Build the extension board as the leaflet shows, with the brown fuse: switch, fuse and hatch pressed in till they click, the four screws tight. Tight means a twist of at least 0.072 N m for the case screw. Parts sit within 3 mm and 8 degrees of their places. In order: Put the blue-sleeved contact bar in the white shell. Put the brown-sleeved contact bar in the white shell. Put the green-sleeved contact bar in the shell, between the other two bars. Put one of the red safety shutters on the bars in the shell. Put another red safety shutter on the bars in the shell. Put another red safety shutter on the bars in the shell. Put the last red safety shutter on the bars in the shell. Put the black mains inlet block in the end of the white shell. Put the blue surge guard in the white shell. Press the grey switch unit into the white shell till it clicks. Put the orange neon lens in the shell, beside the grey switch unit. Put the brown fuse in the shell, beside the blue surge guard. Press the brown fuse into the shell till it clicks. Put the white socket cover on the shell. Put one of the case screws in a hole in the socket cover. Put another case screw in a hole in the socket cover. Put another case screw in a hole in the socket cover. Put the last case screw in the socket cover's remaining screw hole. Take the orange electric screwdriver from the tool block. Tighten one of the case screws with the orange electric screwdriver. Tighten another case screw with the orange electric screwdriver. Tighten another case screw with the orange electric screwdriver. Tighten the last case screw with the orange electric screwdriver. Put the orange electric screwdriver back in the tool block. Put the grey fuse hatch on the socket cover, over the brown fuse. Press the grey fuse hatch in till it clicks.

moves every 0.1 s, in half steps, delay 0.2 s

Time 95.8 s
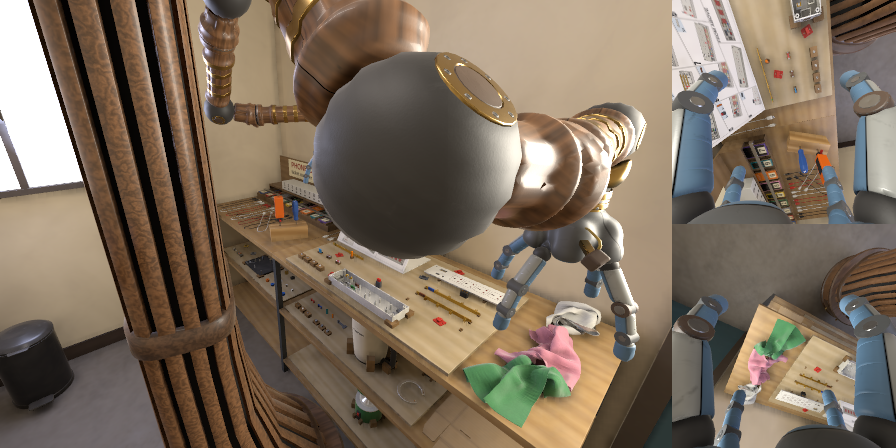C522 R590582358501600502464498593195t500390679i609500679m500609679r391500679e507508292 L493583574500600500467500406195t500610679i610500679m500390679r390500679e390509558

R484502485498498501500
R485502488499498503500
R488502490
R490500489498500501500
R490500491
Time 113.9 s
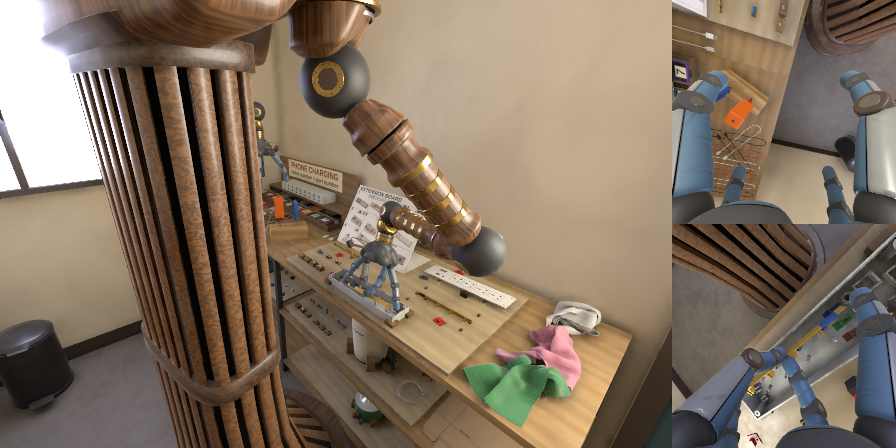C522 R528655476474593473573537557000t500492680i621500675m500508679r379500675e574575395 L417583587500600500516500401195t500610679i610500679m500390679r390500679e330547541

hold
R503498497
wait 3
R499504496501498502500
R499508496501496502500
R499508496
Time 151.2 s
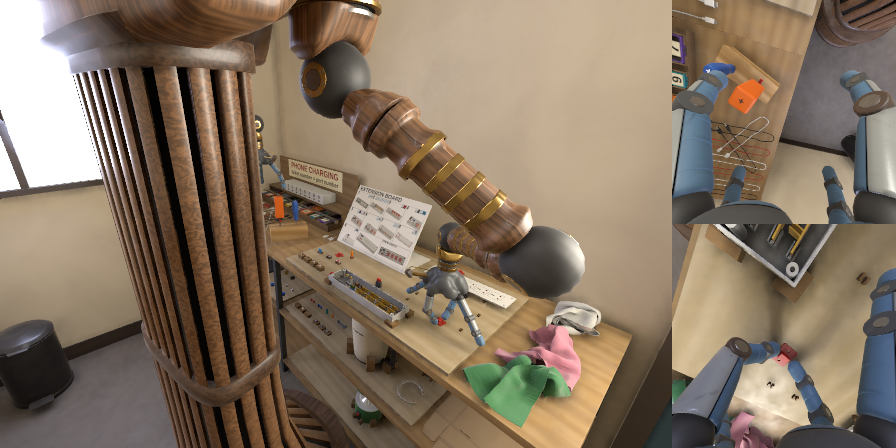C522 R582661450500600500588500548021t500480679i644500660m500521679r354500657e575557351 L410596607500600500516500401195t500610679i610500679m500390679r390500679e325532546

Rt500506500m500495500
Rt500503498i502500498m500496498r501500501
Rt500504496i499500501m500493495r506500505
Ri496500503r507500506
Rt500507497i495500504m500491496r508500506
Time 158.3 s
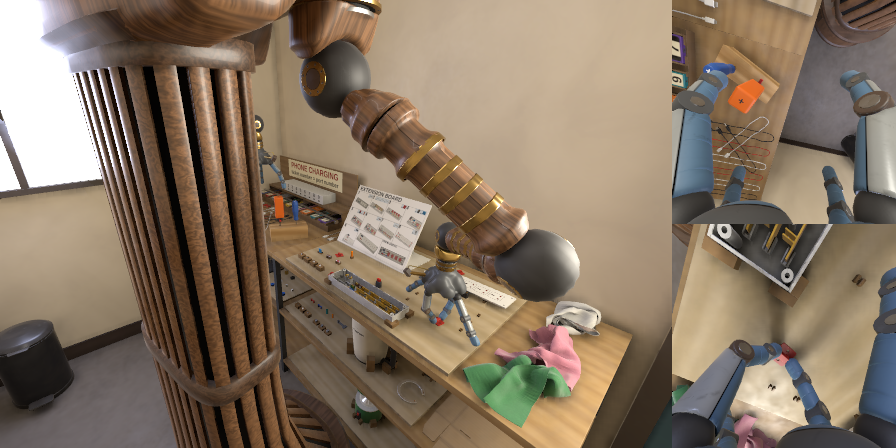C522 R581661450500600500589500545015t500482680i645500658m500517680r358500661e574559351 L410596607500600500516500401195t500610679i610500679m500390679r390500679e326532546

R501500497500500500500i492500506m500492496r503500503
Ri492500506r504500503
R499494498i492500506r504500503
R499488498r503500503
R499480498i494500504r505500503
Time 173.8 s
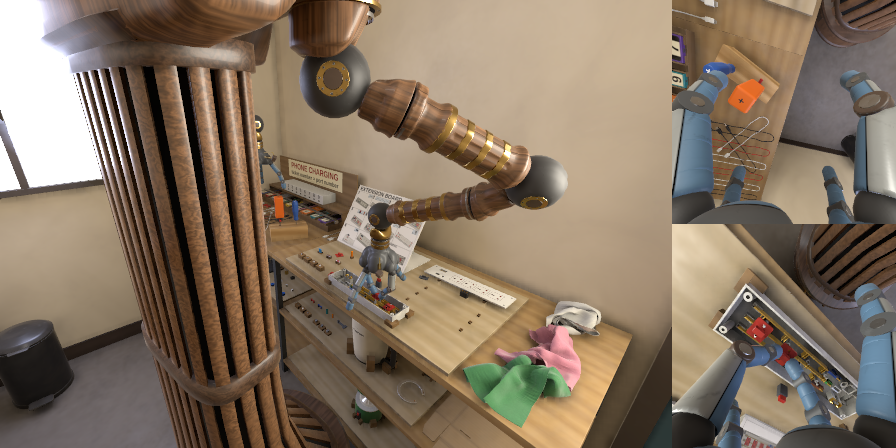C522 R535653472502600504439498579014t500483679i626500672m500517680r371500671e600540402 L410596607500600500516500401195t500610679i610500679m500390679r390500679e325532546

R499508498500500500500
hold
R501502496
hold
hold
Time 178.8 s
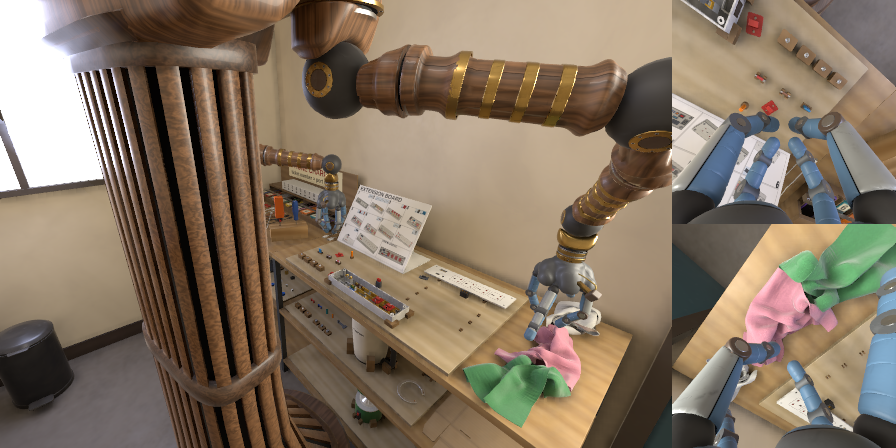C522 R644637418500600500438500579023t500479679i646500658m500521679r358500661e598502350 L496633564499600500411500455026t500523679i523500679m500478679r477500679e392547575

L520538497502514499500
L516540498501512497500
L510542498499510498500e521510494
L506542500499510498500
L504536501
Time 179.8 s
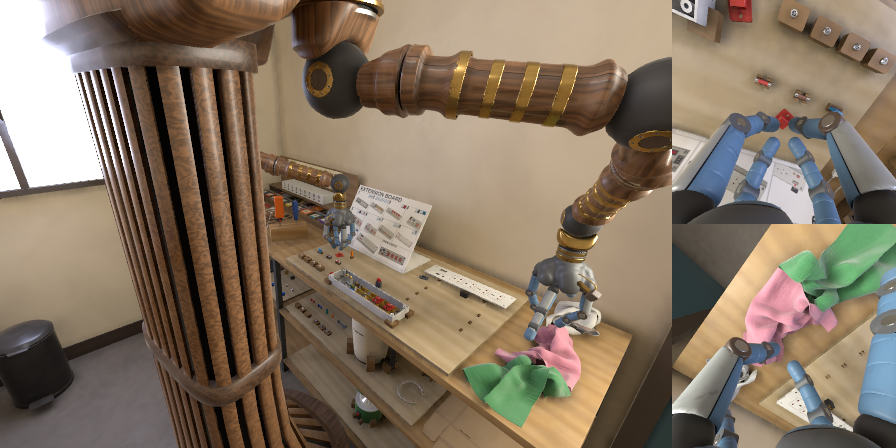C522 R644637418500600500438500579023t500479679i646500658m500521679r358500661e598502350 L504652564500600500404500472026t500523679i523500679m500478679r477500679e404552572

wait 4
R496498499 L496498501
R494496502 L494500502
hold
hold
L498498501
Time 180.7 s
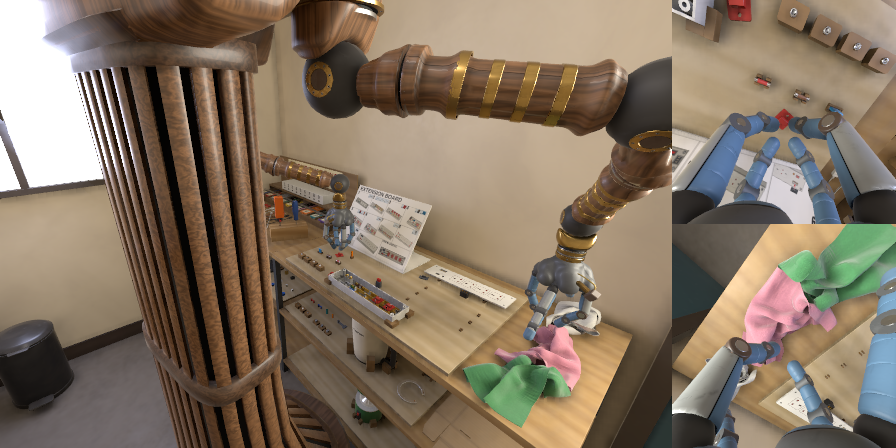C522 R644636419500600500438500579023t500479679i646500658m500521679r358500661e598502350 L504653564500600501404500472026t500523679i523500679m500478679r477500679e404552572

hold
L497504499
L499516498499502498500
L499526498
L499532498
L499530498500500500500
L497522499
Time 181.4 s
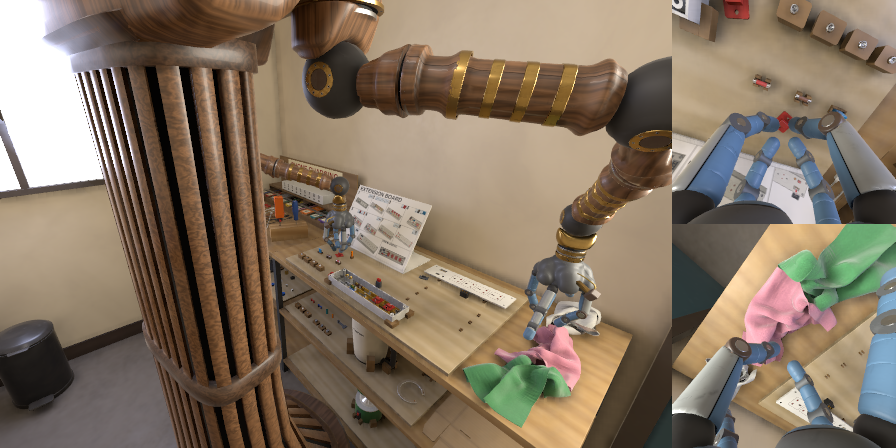C522 R644636419500600500438500579023t500479679i646500658m500521679r358500661e598502350 L504655564500600500404500473026t500523679i523500679m500478679r477500679e404554571

L497510499
L496502501
hold
Lt500495500i495500500m500504500r505500500
hold
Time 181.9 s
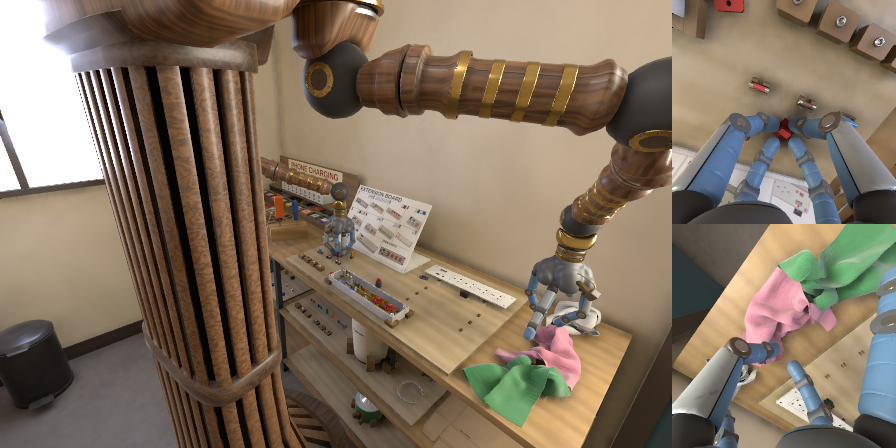C522 R644636419500600500438500579023t500479679i646500658m500521679r358500661e598502350 L504661564500600500404500473026t500523679i523500679m500478679r477500679e405557569

Lt500495500i495500500m500505500r505500500
Lt500495500i494500500m500505500r505500500
Lt500495500i495500500m500505500r505500500
L497500499t500495500i499500500m500501500r501500500
Lt500497498i495500497m500505497r505500497e508496504
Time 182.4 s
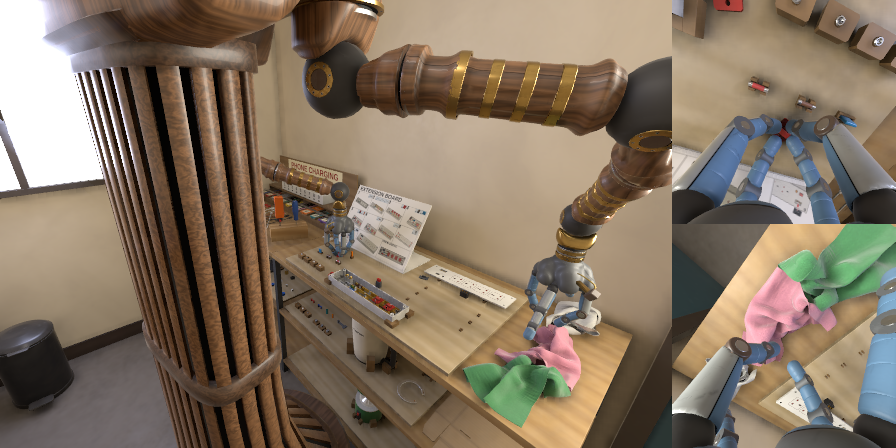C522 R644636419500600500438500579023t500479679i646500658m500521679r358500661e598502350 L504661564500600500404500473015t500517679i518500679m500482679r482500679e405557569

Lt500496496i493500495m500507495r507500495
Li493500496r507500496
Lm500507496
L497496499r506500497
L497492499
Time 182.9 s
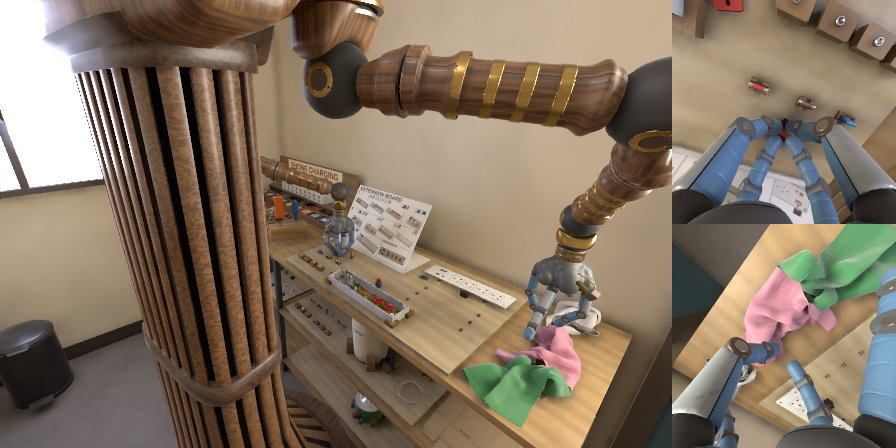C522 R644636419500600500438500579023t500479679i646500658m500521679r358500661e598502350 L504661564500600500404500473015t500517679i517500679m500482679r483500679e405556570

L498484501
L498478501
L497474499
L497474499
L498480501
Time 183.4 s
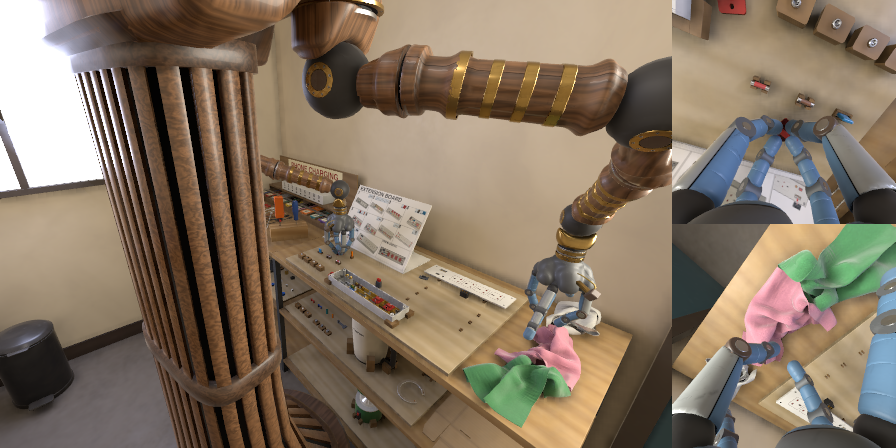C522 R644636419500600500438500579023t500479679i646500658m500521679r358500661e598502350 L504658564500600500404500473015t500517679i517500679m500482679r483500679e405555570

L498488501
hold
hold
hold
L499482492500498500500
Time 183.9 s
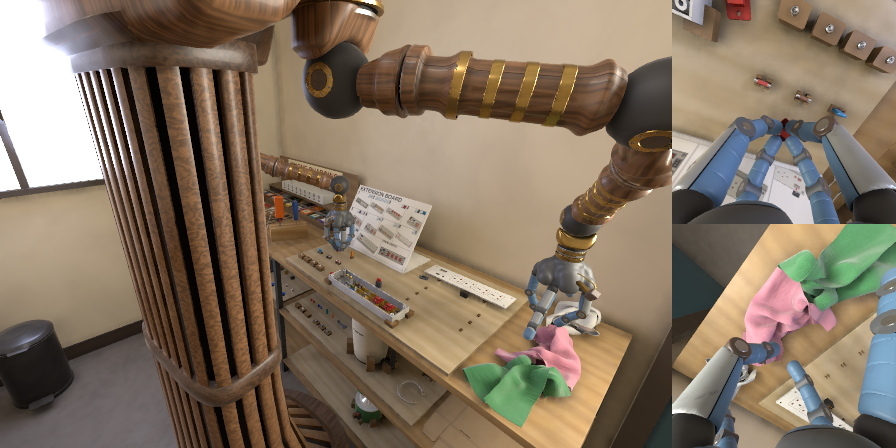C522 R644636419500600500438500579023t500479679i646500658m500521679r358500661e598502350 L504654564500600500404500473015t500517679i517500679m500482679r483500679e404553571

L501464478500496500500
L507460449500490500500e513496502
L515470418500486500500e525510493
L519482401500484500500e534524483
L520492397500482500500
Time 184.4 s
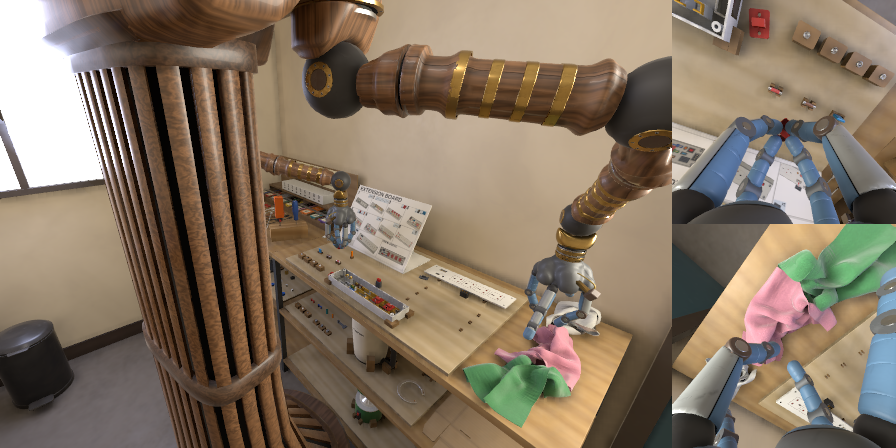C522 R644636419500600500438500579023t500479679i646500658m500521679r358500661e598502350 L506648556500600500405500467015t500517679i517500679m500482679r483500679e404553572

L519498395500482500500
L519502395498484501500
L519504395498484501500e549538465
L520506397500484500500e552536462
L519508395500484500500e550540456
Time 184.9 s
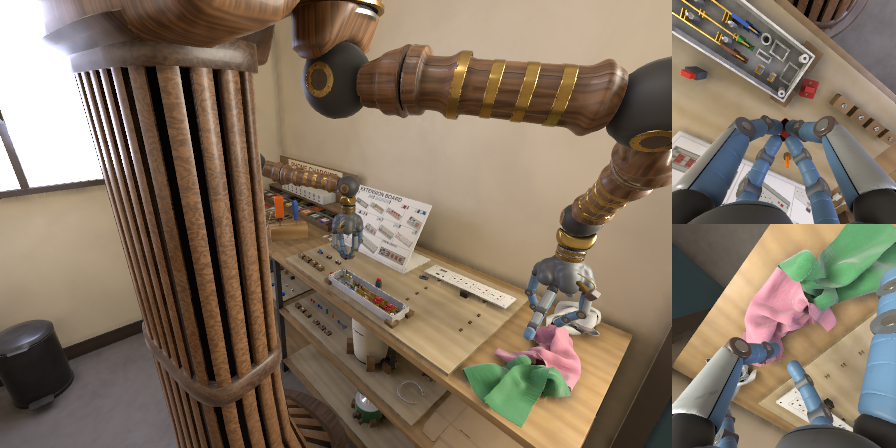C522 R644636419500600500438500579023t500479679i646500658m500521679r358500661e598502350 L512646527500600500412500453015t500517679i517500679m500482679r483500679e413562565

L519510395500482500500e550540450
L518512398500482500500e549540448
L517514407499486498500e545536447
L511520432499492498500e532528460
L505522462499496498500e518516474
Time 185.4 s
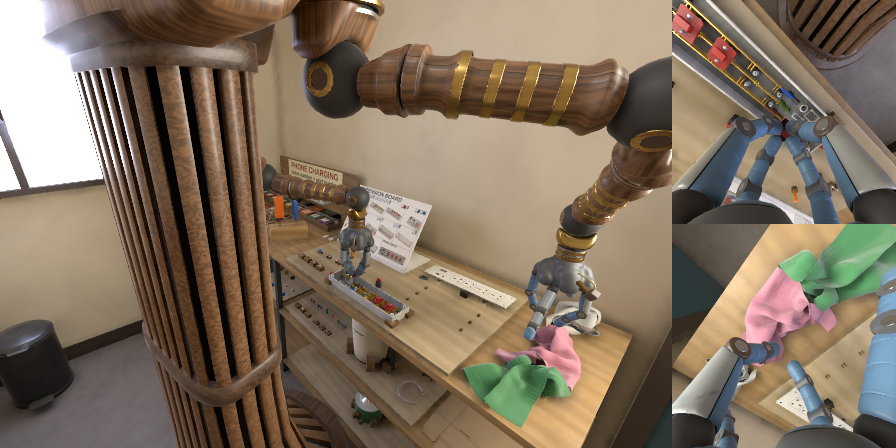C522 R644636419500600500438500579023t500479679i646500658m500521679r358500661e598501350 L518649499499600500421499439015t500517679i517500679m500482679r483500679e427572553

L500514483
L498504494
hold
hold
Lt500496499
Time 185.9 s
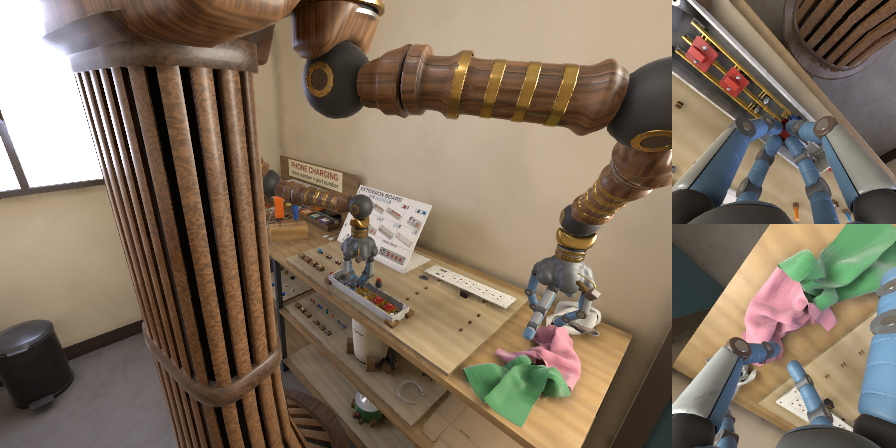C522 R644636419500600500438500579023t500479679i646500658m500521679r358500661e598501350 L520653491500600500423499436015t500517679i517500679m500482679r483500679e431577546

hold
hold
L493504505
L491510510502500499500
L492512507
L496508501
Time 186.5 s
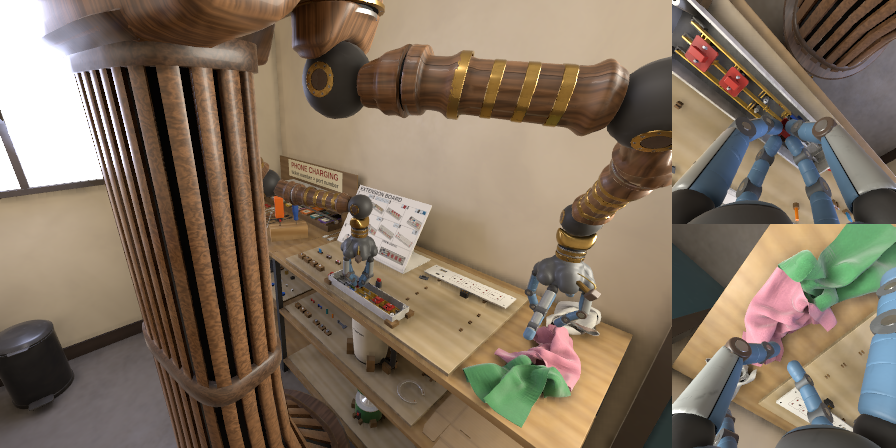C522 R644636419500600500438500579023t500479679i646500658m500521679r358500661e598501350 L519654492500600500423500437015t500517680i517500679m500482679r483500679e430577547

Lt500495497
L498506501
hold
hold
L496498499
L496492499
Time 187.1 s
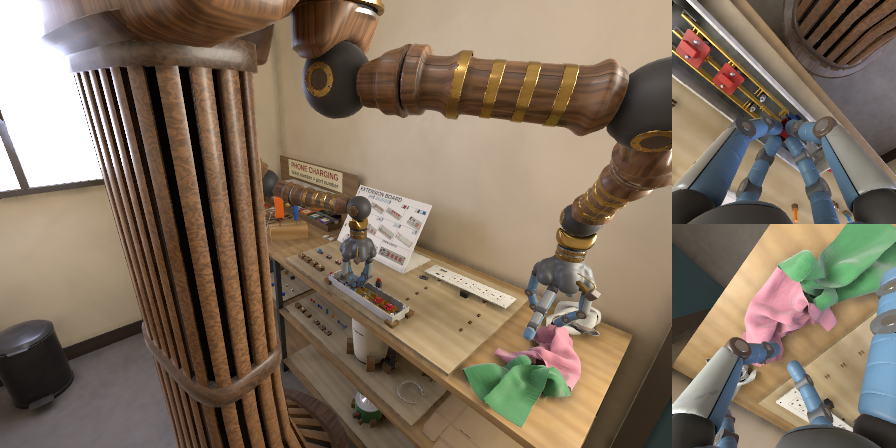C522 R644636419500600500438500579023t500479679i646500658m500521679r358500661e598502350 L519655493500600500423500437015t500516679i517500679m500482679r483500679e429577547

L498492501
hold
hold
hold
L502498493500498500500
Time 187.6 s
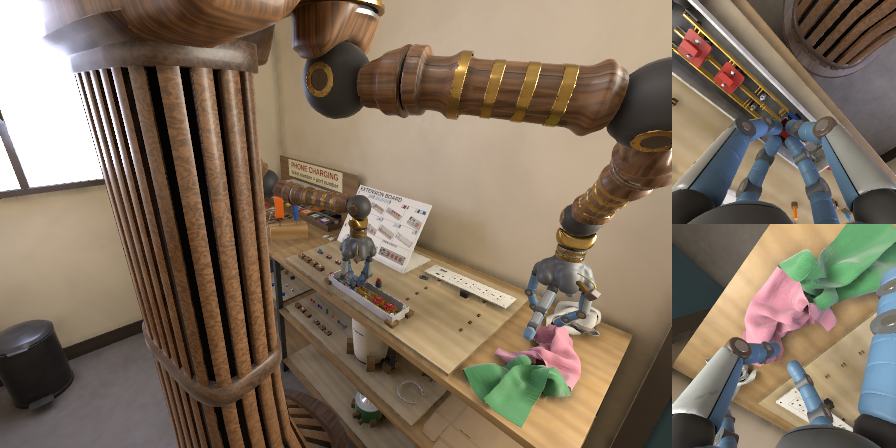C522 R644636419500600500438500579023t500479679i646500658m500521679r358500661e598501350 L519654493500600500423500437015t500516679i517500679m500482679r483500679e429577547

L505500490
L504504492
L499506496
L497504499
hold
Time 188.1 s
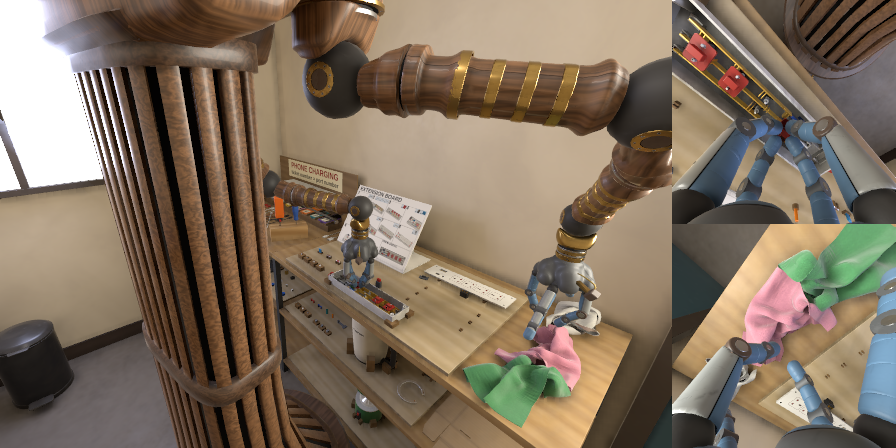C522 R644636419500600500438500579023t500479679i646500658m500521679r358500661e598501350 L520655492500600500423500436015t500516679i517500679m500482679r483500679e431577546

L496498501
hold
L496498499
hold
L497500497
L499500496
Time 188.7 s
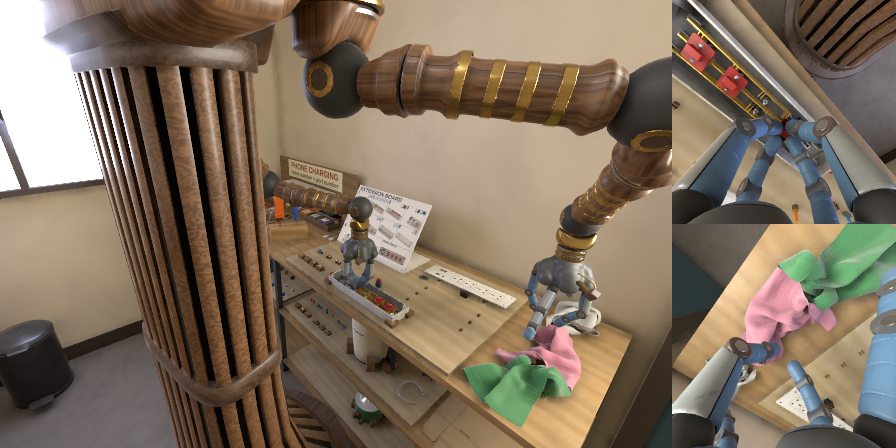C522 R644636419500600500438500579023t500479679i646500658m500521679r358500661e598501350 L519655491500600500423500436015t500516679i517500679m500482679r483500679e430578545

hold
L500500500498500501500
hold
L498498501500500500500
L498498501
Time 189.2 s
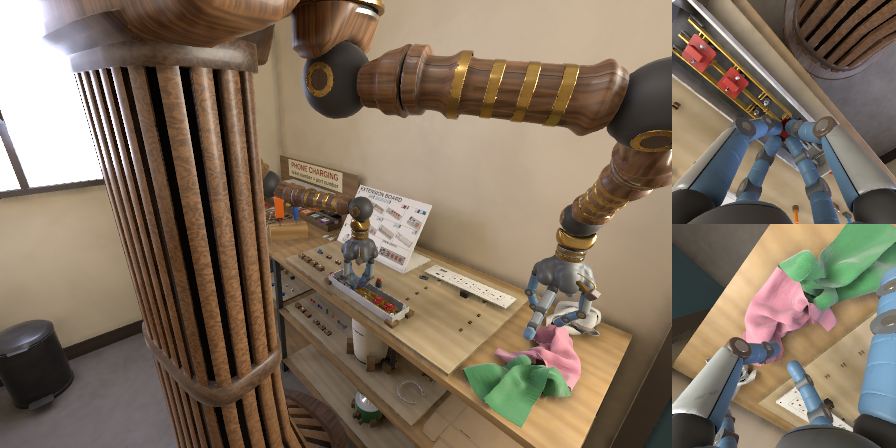C522 R644636419500600500438500579023t500479679i646500658m500521679r358500661e598501350 L520655491499600500423499436015t500516679i517500679m500482679r483500679e431578545

hold
L496500501
hold
L496502499
hold
L497502499
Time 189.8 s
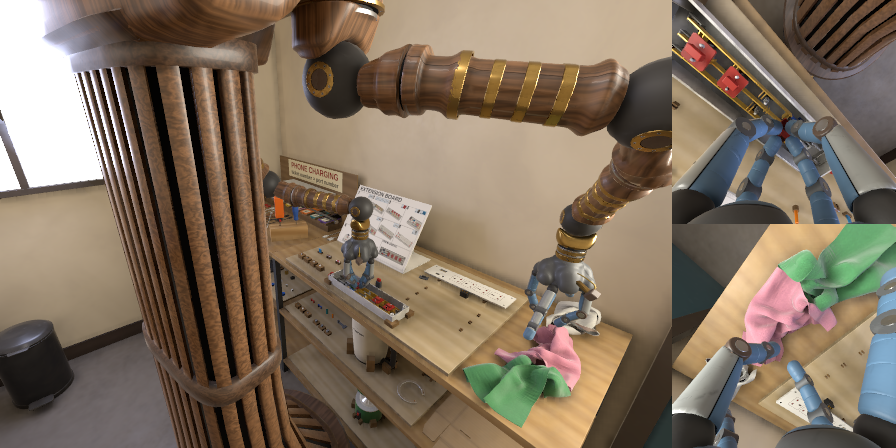C522 R644636419500600500438500579023t500479679i646500658m500521679r358500661e598501350 L520655492499600500423499436015t500516679i517500679m500482679r483500679e431578545

hold
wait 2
Lt500498499i497500499m500504499r503500499
Lt500501500i499500500m500501500r501500500
Li501500500m500499500r499500500
Lt500502500i502500500m500498500r498500500
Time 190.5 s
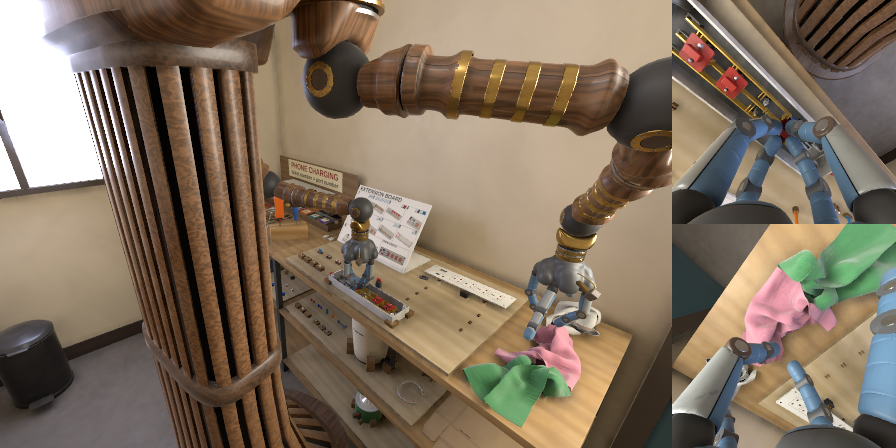C522 R644636419500600500438500579023t500479679i646500658m500521679r358500661e598501350 L520656491499600500423499436015t500516679i517500679m500482679r483500679e431578545

Lt500503500i502500499m500497499r498500499
Lt500503500i503500500m500496500r497500500
Lt500503500i503500500m500498500
Lr498500500
L497492499
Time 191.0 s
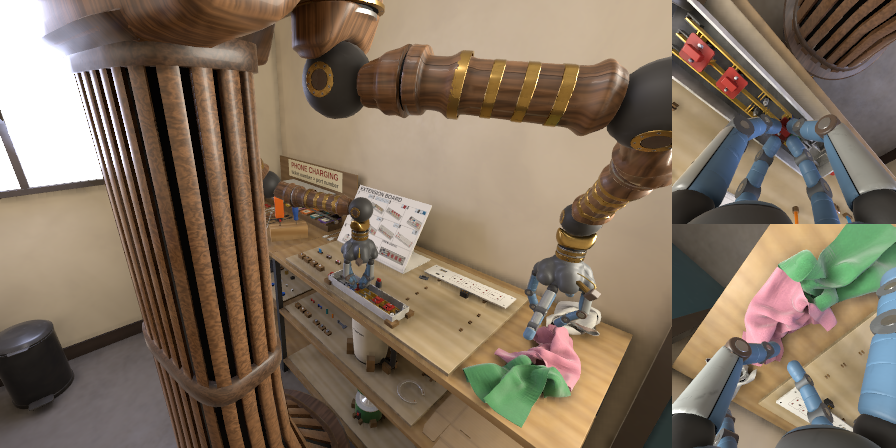C522 R644636419500600500438500579023t500479679i646500658m500521679r358500661e598501350 L520656491499600500423499436020t500519679i519500679m500480679r481500679e431578545

L497478499
L491466510500490500500t500503500i503500500m500498500r497500500e497492510
L477462525500474500500e474498511
L465466543500458500500t500502500i502500500e449510506
L454480555500448500500e431518498
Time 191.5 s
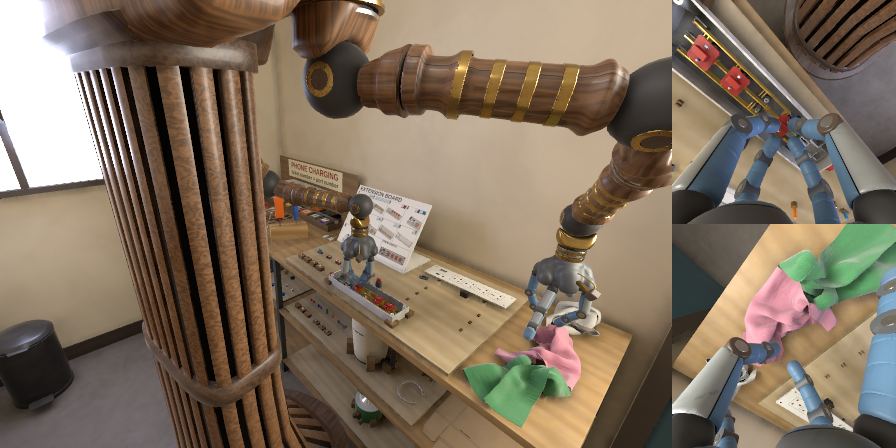C522 R644636419500600500438500579023t500479679i646500658m500521679r358500661e598501350 L519652492499600500425499434024t500522679i522500679m500478679r479500679e430577546

L448492562500442500500e424520491
L446500562503440501500e424520485
L446502562501440502500e427518482
L448502562501440502500
L450506561501442502500
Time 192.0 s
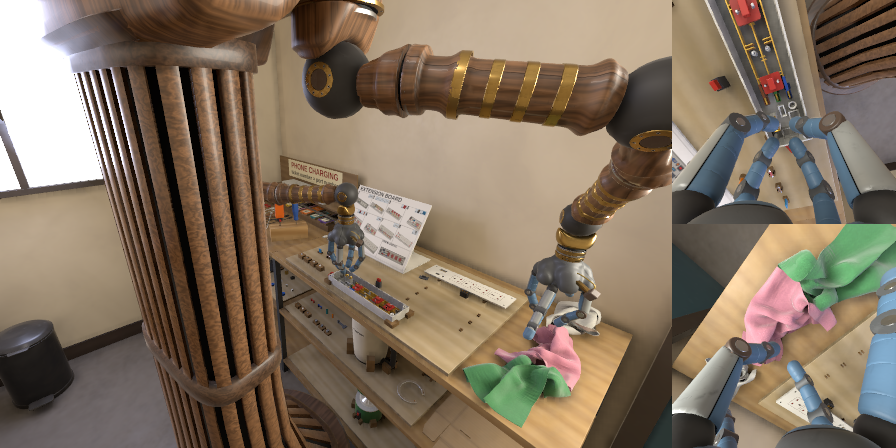C522 R644636419500600500438500579023t500479679i646500658m500521679r358500661e598501350 L507647507500600500465500406028t500524679i524500679m500476679r476500679e410581545

L450512556503444501500
L460518547503456501500
L475522526500476500500
L490518512500490500500
L495510504501496502500
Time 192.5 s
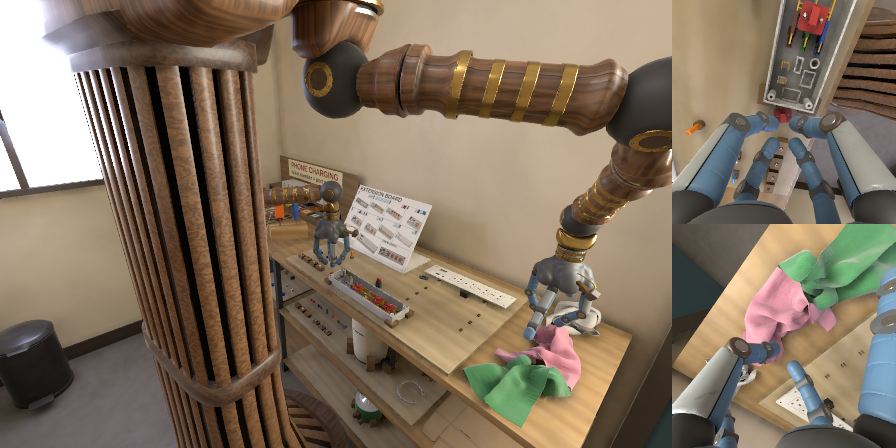C522 R644636419500600500438500579023t500479679i646500658m500521679r358500661e598502350 L495650522500600500517500401028t500524679i524500679m500476679r476500679e391586538

hold
L497500499502500499500
hold
hold
hold
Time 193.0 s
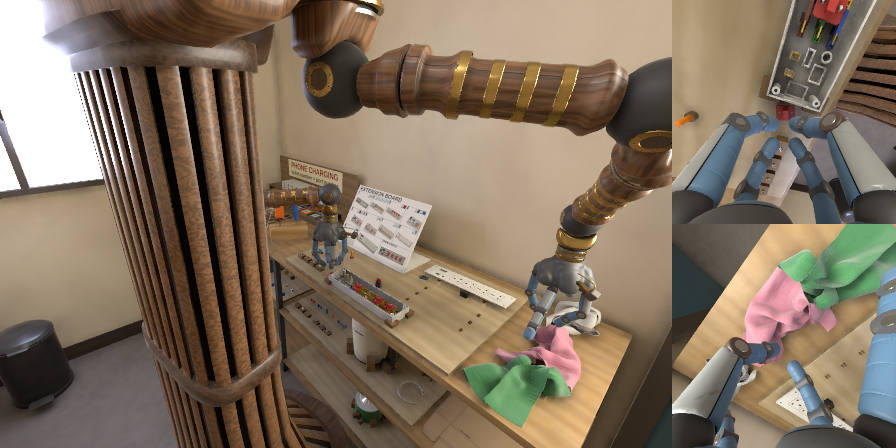C522 R644636419500600500438500579023t500479679i646500658m500521679r358500661e598502350 L494652524500600500522500402028t500524679i524500679m500476679r476500679e390586537

L497500499500498500500
L497500497
hold
L497498497
hold
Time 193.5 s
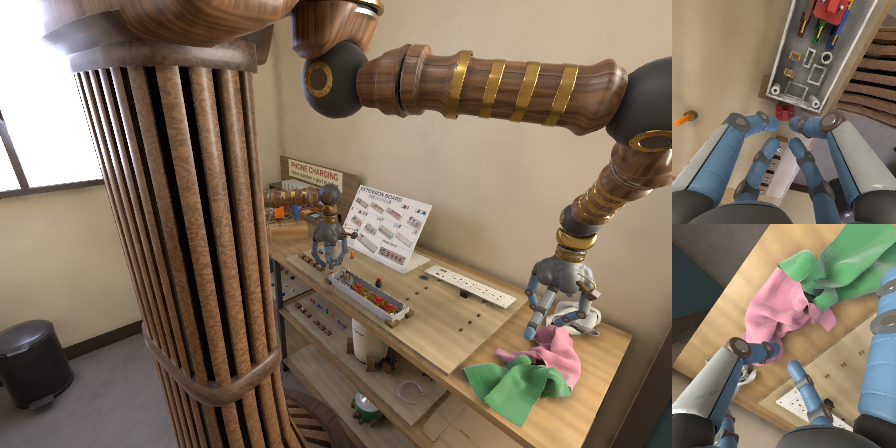C522 R644636419500600500438500579023t500479679i646500658m500521679r358500661e598502350 L493653523500600500523500403028t500524679i524500679m500476679r476500679e390587536

hold
L498512501e503498503
L498526501e503500501
L497532499e503504497
L497530499e502504495
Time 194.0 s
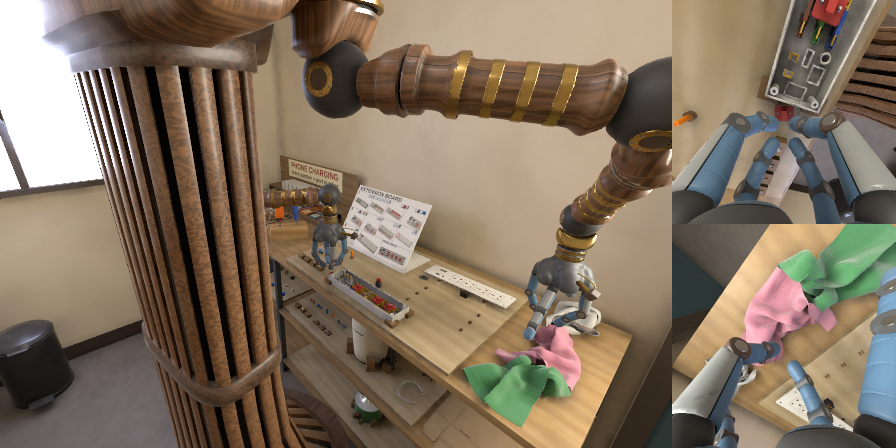C522 R644636419500600500438500579023t500479679i646500658m500521679r358500661e598502350 L493654523500600500523500403028t500524679i524500679m500476679r476500679e390586537

L497524499e502502495
L497516499e501502497
L497508499
hold
hold
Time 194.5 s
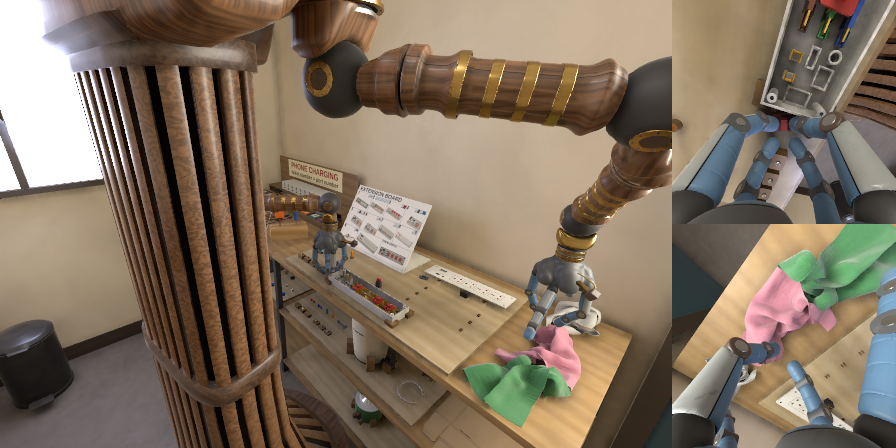C522 R644636419500600500438500579023t500479679i646500658m500521679r358500661e598502350 L493661523500600500523500403027t500523679i524500679m500476679r476500679e390587536

Lt500496500i495500500m500506500r505500500
hold
Lt500496500r505500500
Lt500502500i495500500m500506499r506500500
Li495500500m500506500r505500500
Li501500500m500506500r506500500
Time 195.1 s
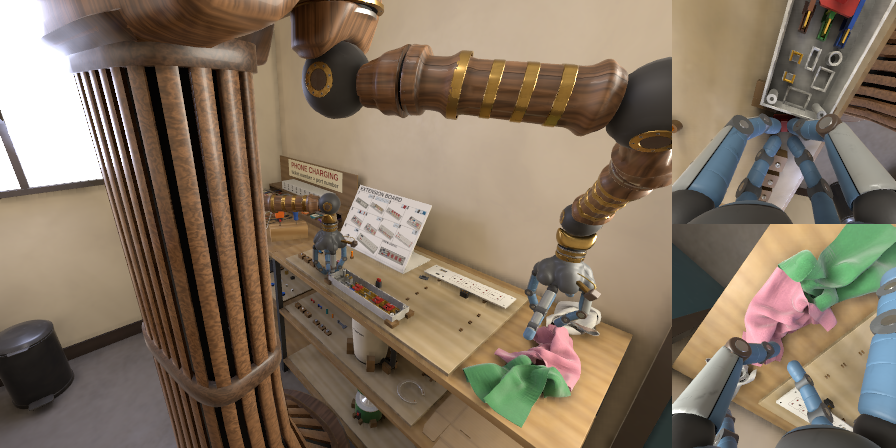C522 R644636419500600500438500579023t500479679i646500658m500521679r358500661e598502350 L494661523500600500523500403018t500519679i519500679m500481679r480500679e390587536

Li502500500m500506500r506500500
Lm500506499r506500499
Lm500506499r506500499
Lm499506499r507500499
Lt500498499i496500498m499506497r506499497
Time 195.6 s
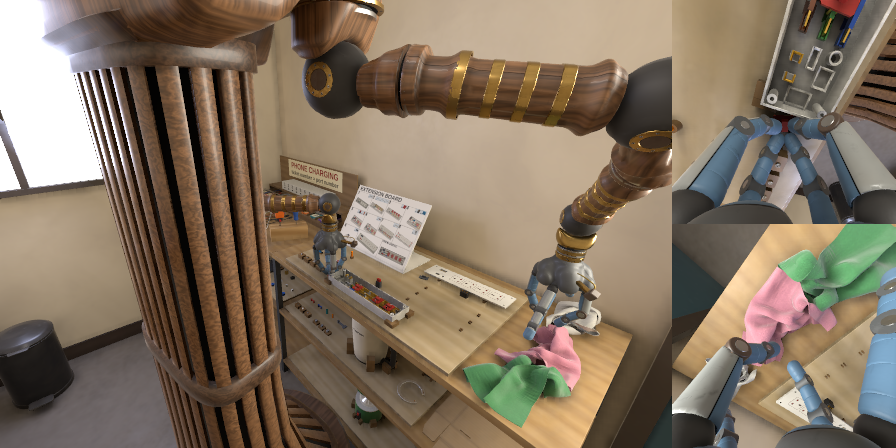C522 R644636419500600500438500579023t500479679i646500658m500521679r358500661e598502350 L494661523500600500523500403013t500521678i518500678m501489680r487500680e390587536

hold
Lm499505496
hold
L499500504
L502500512
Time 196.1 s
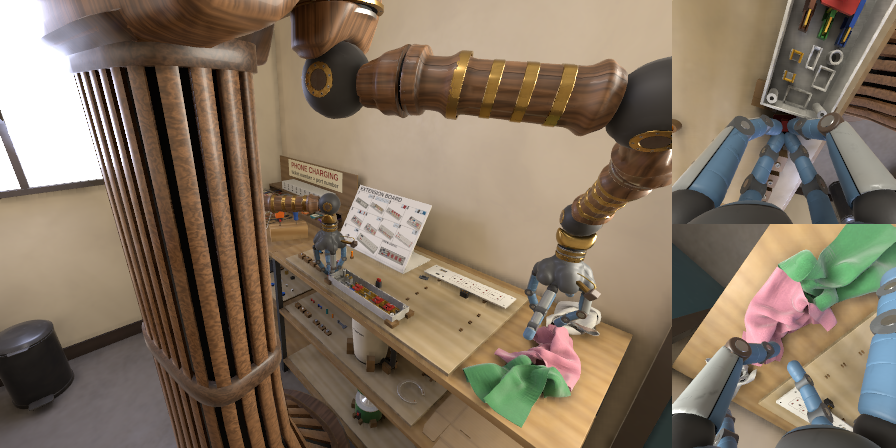C522 R644636419500600500438500579023t500479679i646500658m500521679r358500661e598502350 L493661523500600500523500403010t500520678i517500678m501490679r489501679e390587536

L504500518
L506500521
L506500521
L504500522
L504500522
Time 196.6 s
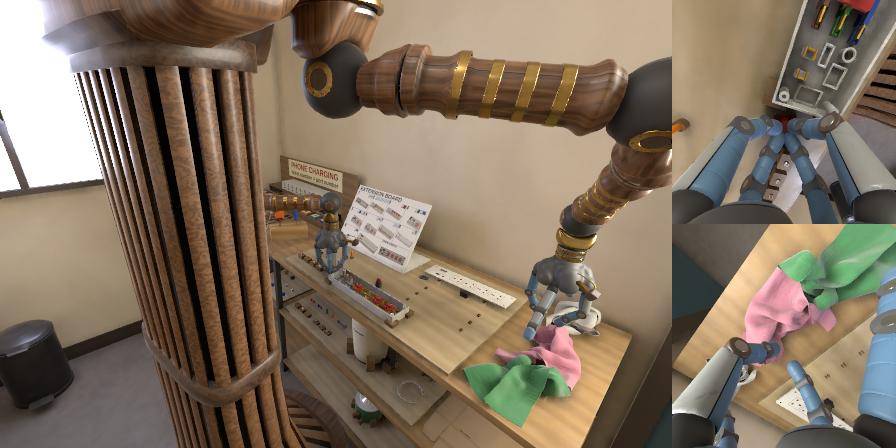C522 R644636419500600500438500579023t500479679i646500658m500521679r358500661e598502350 L495661527500600500523500403010t500520678i517500678m501491679r490501679e391587536

L504500522
L506500521
L504500518
L503500514
hold
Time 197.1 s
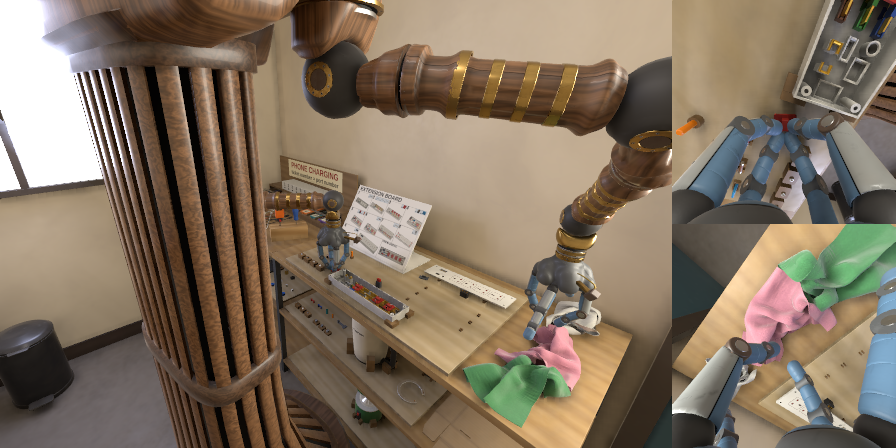C522 R644636419500600500438500579023t500479679i646500658m500521679r358500661e598502350 L497661533500600500523500403010t500521678i517500678m501491679r490501679e393586538

L497500503
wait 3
Li499500500m499502499r502499499
Lt500501500i499500500m500501500r501500500
Li501500500m500499500r499500500
Lt500502500i502500500m500498500r498500500
Lt500503500i503500500m500497500r497500500
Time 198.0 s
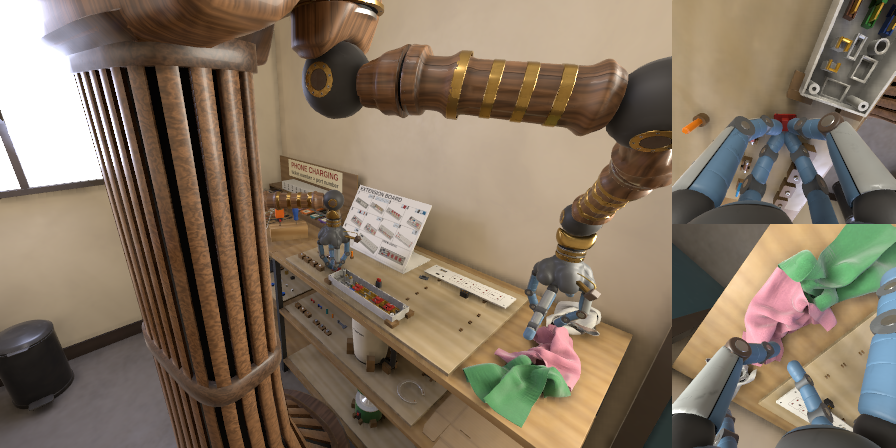C522 R644636419500600500438500579023t500479679i646500658m500521679r358500661e598502350 L497661534500600500523500403011t500521678i517500678m502490679r489502680e393586538

Lt500504500i504500500m500497500r497500500
Lt500507501i507500501m499491500r491499500
Lt500508502m499488500r489499500
Lt500507502i506500501
Lt500506501m499493500r494499500
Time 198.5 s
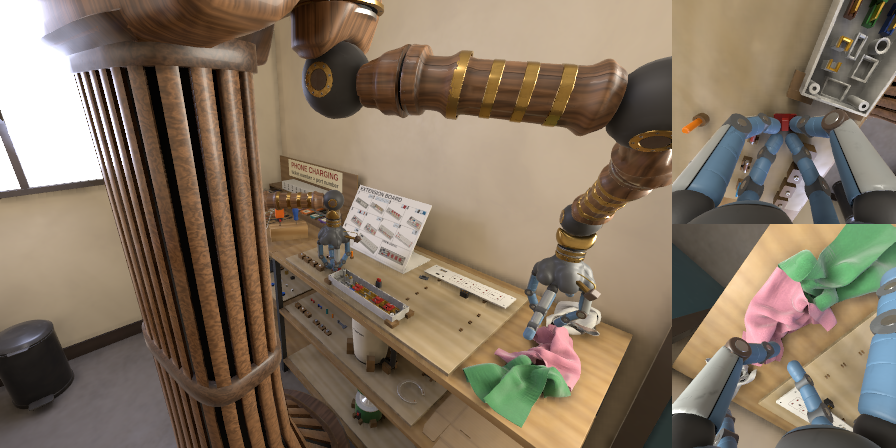C522 R644636419500600500438500579023t500479679i646500658m500521679r358500661e598502350 L497661534500600500523500403022t500526678i521500678m501484679r484501679e393586538

Lt500501501i502500501
Lt500496501i499500501
Lt500496501
Lt500495500i499500500
Lt500497498i495500497m500505498r503500498
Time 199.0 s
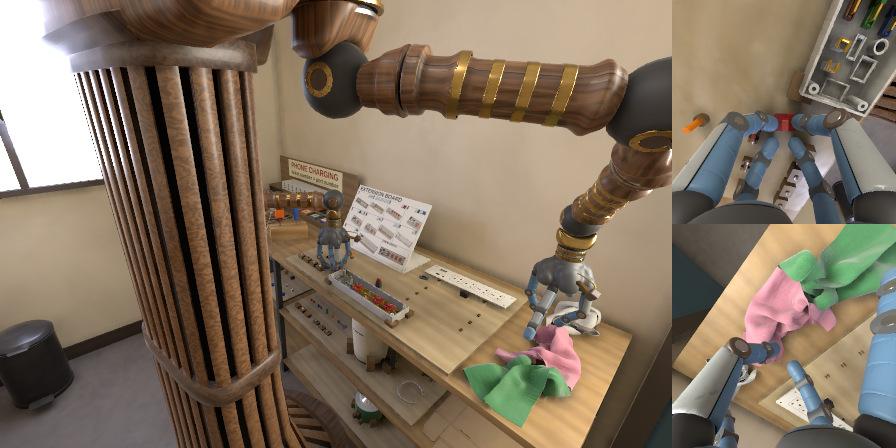C522 R644636419500600500438500579023t500479679i646500658m500521679r358500661e598502350 L497661534500600500523500403033t500528679i525500679m500476679r477500678e393586538

Li496500498m500504499r503500499
Lt500501499i500500499m500501499r500500499
Lt500503501i505500501m500496501r495500501
Li506500502m500494502r494500502
Lt500503502m500495501r494500502
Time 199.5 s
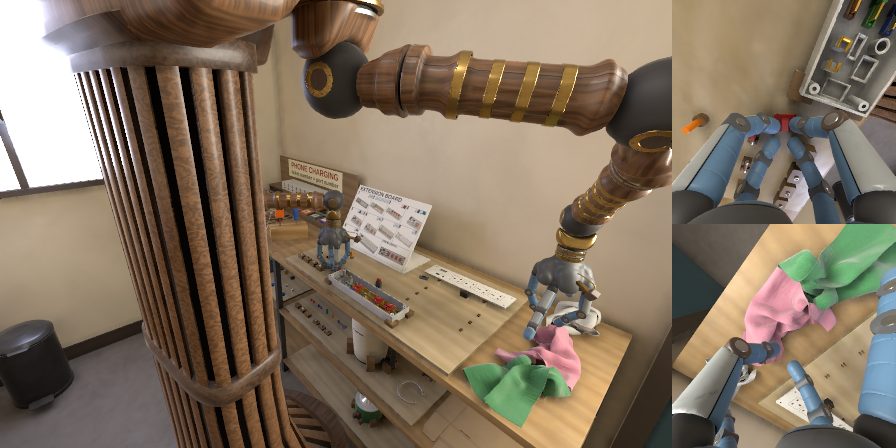C522 R644636419500600500438500579023t500479679i646500658m500521679r358500661e598502350 L497661534500600500523500403026t500524677i522500677m500478678r479500677e393586538

Lr494500502
L497500499r494500502
Lt500502501i502500501r493501502
Lt500502501
Lt500504501i504500500m500498500r491501502
Lt500504501r490501503
Lt500504501
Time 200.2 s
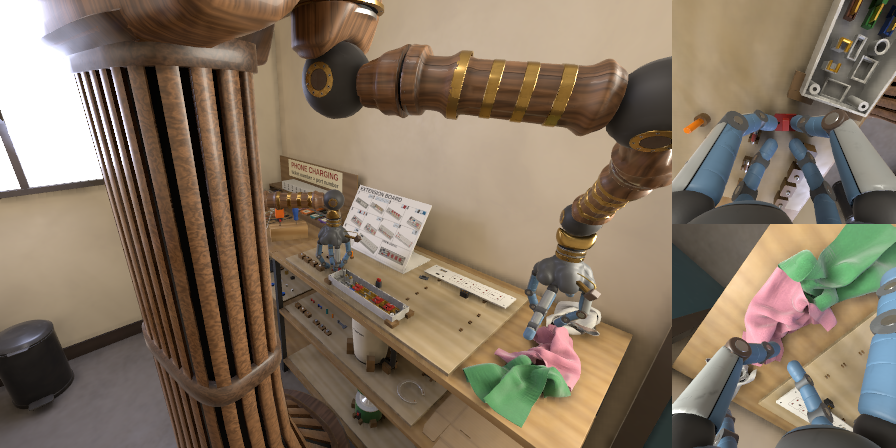C522 R644636419500600500438500579023t500479679i646500658m500521679r358500661e598502350 L498661534500600500523500403034t500527679i526500679m500473679r475499678e393586538

Li501500500r490501503
Lt500503500i499500500r490501504
Lr489502504
hold
L495494498t500499500r488502504
L495480498t500497500r488502505
